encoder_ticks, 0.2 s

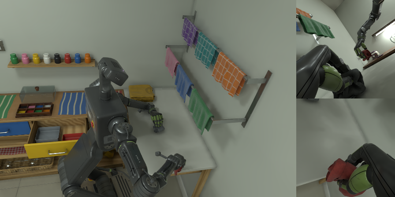R joints 84 96 -111 127 72 -26 2, 355 -325 246, 8 4 -100, 84 54 9, 14, tips 14 26 125, 22 54 126, 4 56 126, -13 49 122, -28 50 109. L joints 33 26 -45 59 144 -83 -107, 430 51 221, -15 -87 -47, 6 47 -88, 4, tips 16 -32 125, 20 -51 126, 5 -51 128, -13 -48 122, -28 -49 109. Torso joints 426. Base. Camera -252 -944 1383, 40 69 -60, 90 -43 10
3005,3139,782,3490,2863,1751,2072,14,14,26,125,22,54,126,4,56,126,-13,49,122,-28,50,109,2429,2343,1537,2715,3686,1104,833,4,16,-32,125,20,-51,126,5,-51,128,-13,-48,122,-28,-49,109,426,0,0,2048

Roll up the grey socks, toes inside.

3005,3140,782,3490,2862,1751,2073,0,15,30,124,21,52,125,4,54,125,-12,48,121,-28,50,109,2430,2344,1539,2702,3687,1092,829,0,17,-58,116,19,-38,120,5,-40,122,-13,-47,122,-28,-49,109,426,0,0,2048
